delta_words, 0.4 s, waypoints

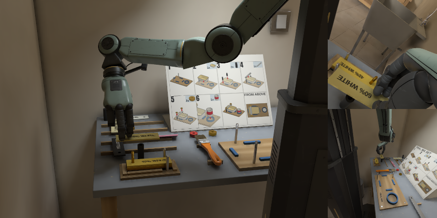R -111 370 840, 3 100 1, 16 0 -99, 12, tips 19 40 148, 30 65 148, 8 77 152, -14 51 67. Base. Camera 472, 0 33 94, 100 -1 0

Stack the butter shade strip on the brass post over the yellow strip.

R right 26 down 2 near 40 tipnear 2 tipright 2 close 12t501511497i500500500m500491496r500499501 B500500500
